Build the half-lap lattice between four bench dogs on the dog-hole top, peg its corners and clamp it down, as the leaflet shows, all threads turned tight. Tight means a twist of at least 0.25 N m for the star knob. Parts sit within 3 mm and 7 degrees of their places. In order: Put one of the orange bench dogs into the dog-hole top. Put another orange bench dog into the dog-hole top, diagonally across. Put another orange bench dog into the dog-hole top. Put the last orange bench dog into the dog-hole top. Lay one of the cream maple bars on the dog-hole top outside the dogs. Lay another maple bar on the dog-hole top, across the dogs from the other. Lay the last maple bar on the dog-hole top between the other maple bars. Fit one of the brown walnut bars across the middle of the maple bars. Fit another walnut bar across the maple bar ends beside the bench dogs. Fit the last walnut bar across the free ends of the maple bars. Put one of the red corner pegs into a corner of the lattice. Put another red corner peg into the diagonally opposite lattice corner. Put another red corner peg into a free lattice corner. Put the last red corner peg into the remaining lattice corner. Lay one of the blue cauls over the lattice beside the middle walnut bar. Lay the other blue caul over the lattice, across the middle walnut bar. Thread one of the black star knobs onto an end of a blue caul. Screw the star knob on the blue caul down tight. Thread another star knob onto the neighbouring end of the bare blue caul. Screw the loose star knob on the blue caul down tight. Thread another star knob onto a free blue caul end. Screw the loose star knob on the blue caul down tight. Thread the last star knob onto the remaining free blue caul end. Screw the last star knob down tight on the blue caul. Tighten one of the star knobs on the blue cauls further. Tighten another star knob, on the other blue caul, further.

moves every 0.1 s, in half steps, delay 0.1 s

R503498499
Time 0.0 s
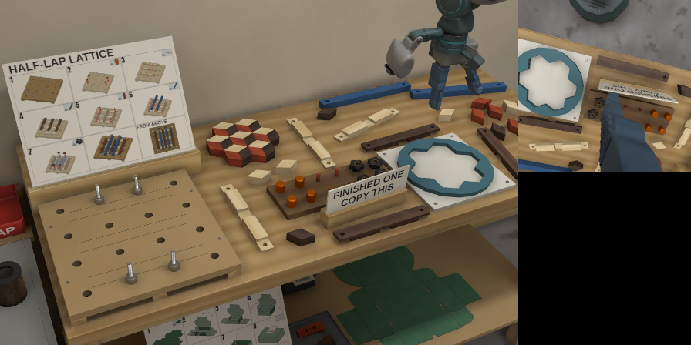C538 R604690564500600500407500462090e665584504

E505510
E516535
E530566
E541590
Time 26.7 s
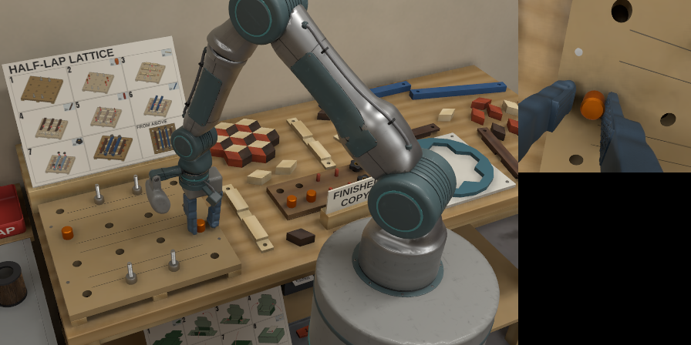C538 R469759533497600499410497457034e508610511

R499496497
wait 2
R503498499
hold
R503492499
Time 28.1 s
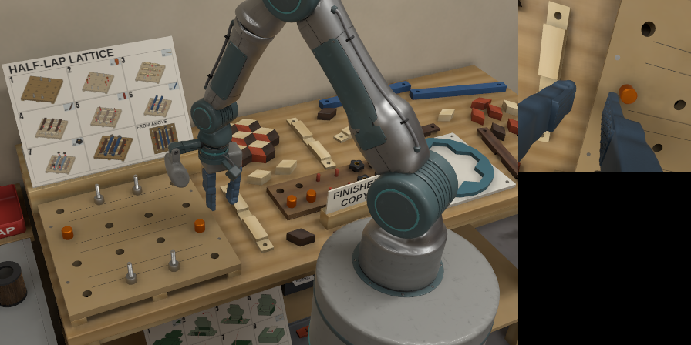C538 R479745539498600500408498460034e521599511

R614498560499510497500
R614504560501510498500
R616510561501510496500
R607520552501510496500
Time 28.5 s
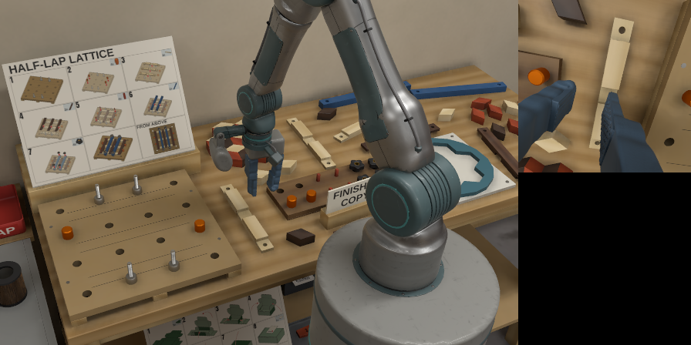C538 R506745554498600499405498468034e533596519

R587532544501508496500
R560536529
R531532515502502499500
R511522505
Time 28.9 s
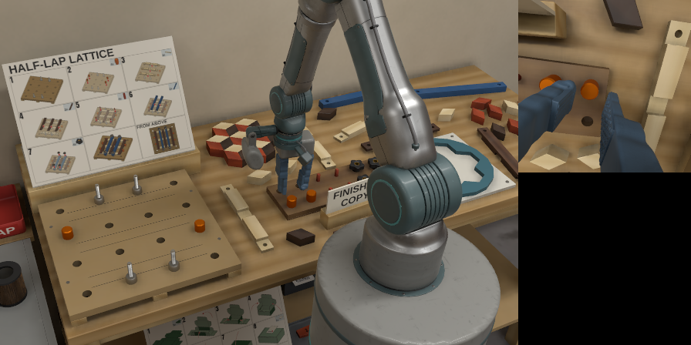C538 R522752562499600499404499472034e541600529

hold
R501500498
hold
hold
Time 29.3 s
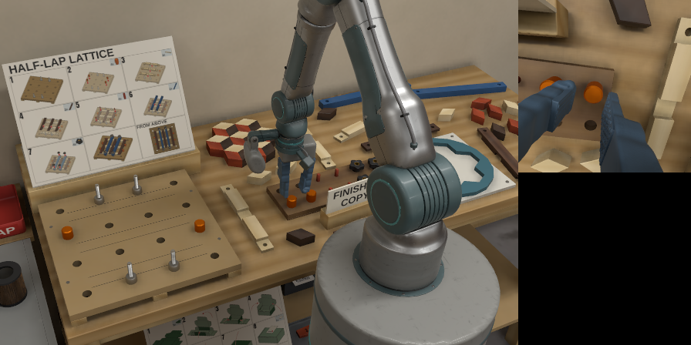C538 R523754563500600500404500472034e541602531

hold
hold
R499498498
hold
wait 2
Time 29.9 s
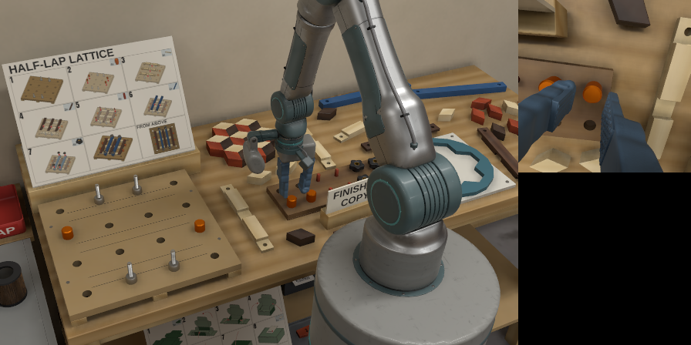C538 R522754563500600500404500472034e540602531

R501512498
R500528500
R500536500
R502532501
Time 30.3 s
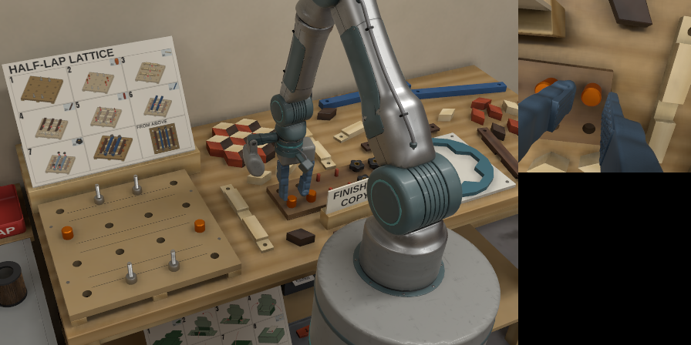C538 R522757563500600500404500472034e539604533

R504524499
R508514500
R506506500
R502500499
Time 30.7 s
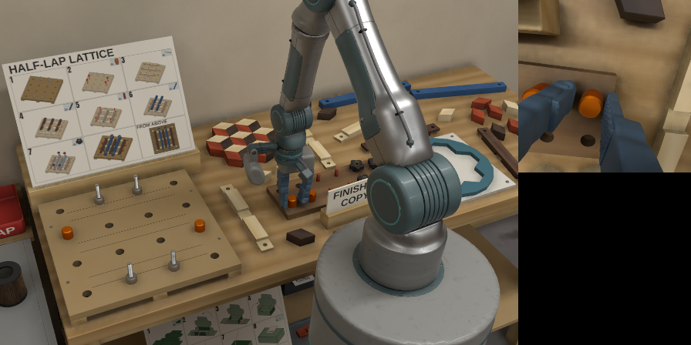C538 R523763563500600500404500473034e537608537

R501498498
R501498498500500500485
hold
hold
hold
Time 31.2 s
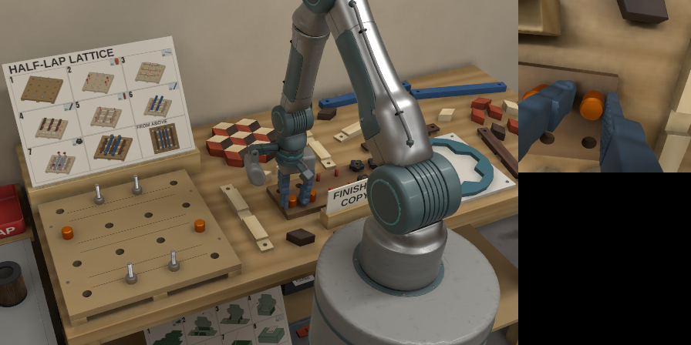C538 R523763563500600500404500473031e537608538

hold
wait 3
R501486498
R501470498
R499448498
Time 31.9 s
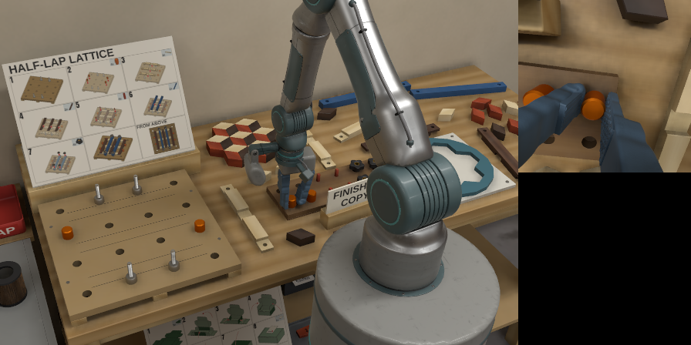C538 R523763563500600500404500473024e538608537

R491432493
R462426479
R430432461
R402452449
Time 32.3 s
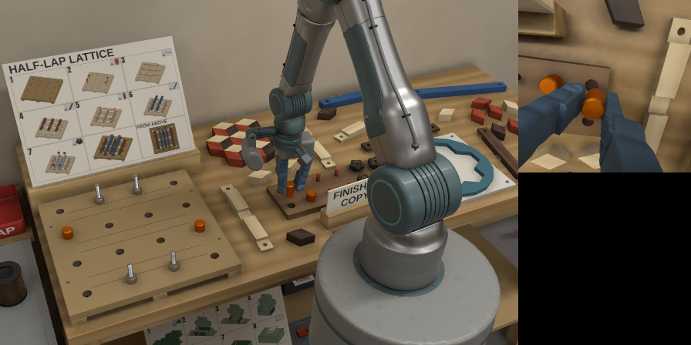C538 R520750561500600501404500473024e540599527

R387470443
R382486441
R382492439497500503500
R382496439
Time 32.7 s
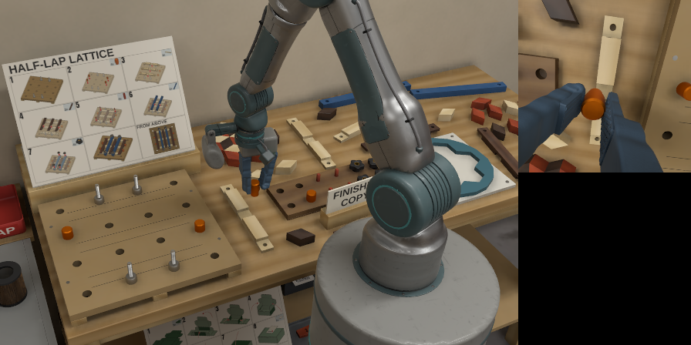C538 R497742550501600501404501473024e530596515

R382498439499500504500
R382500439
R384500440499500504500
R384500442
